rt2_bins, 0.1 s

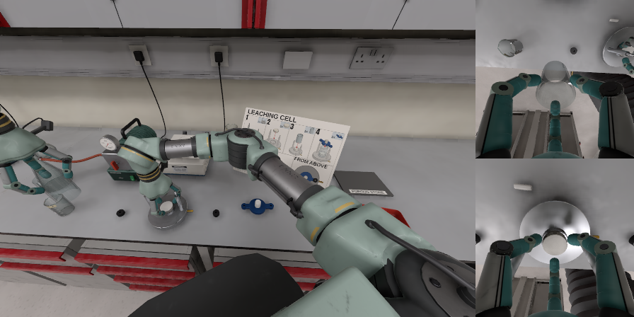R 513 70 57, 0 0 -100, -80 -60 0, 47, tips 0 -32 146, 27 16 146, -27 15 146. L 582 315 229, 0 0 -100, 10 -99 0, 53, tips 0 36 146, 30 -16 146, -30 -16 146. Base. Head -24 40. Camera 106 -32 553, 70 -31 -65, -41 -91 0

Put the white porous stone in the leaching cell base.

0 128 128 143 128 128 128 164 128 128 128 129 128 128 128 128 128 128 128 128 128 128 128 186 128 128 128 128 128 128 128 128 128 128 128 128 128 128
